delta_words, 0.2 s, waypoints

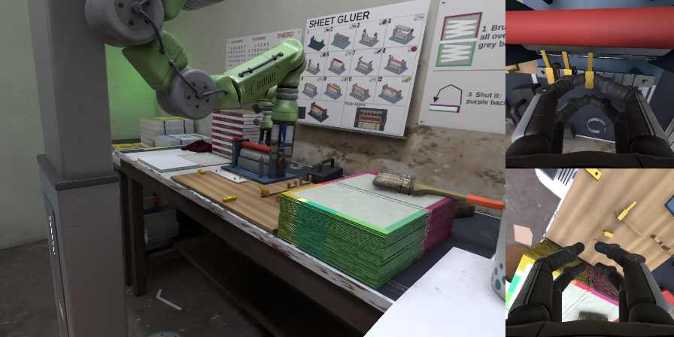R 89 168 825, 0 100 0, 20 0 98, 14, tips 18 -15 147, 18 15 147, -18 15 146, -18 -15 146. L 89 242 1251, 8 99 -14, -65 16 74, 6, tips 18 10 146, 18 -12 146, -18 -6 144, -18 6 144. Base. Camera 1185, 1 25 97, 100 -5 0

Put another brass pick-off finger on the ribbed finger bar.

R right 0 close 1t500500500i500500500m500500500r500500500 L right 0 close 6t500493497i500510496m500506497r500494497 B500500500
